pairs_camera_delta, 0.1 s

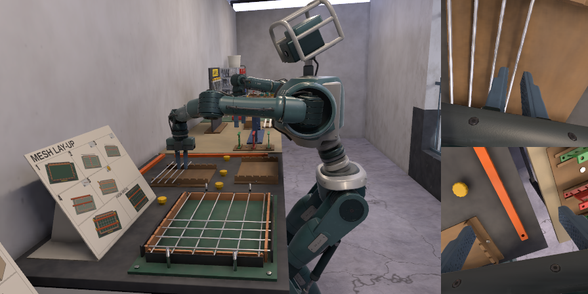R 98 -119 1755, 5 97 22, 34 -23 91, 110. L -158 80 1466, 4 97 22, 99 0 -16, 18. Base. Camera 436, -5 -97 -22

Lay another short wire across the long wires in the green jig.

R: position x=+0 y=+0 z=+0 | L: position x=+1 y=+19 z=+3 rotation rx=+0.0 ry=+0.0 rz=+0.1 | base forward=+0 left=+0 turn_left=+0.0
